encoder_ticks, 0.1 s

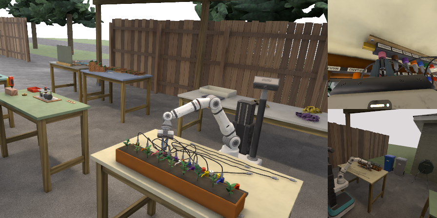R joints 30 28 83 41 57 -84, 676 -213 73, 51 35 -79, -56 83 0, 14. Torso joints 307. Base. Camera 1868 740 816, -74 -61 -29, -65 76 6
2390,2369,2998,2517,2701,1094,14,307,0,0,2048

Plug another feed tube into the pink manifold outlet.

2387,2374,3002,2516,2690,1089,0,307,0,0,2048
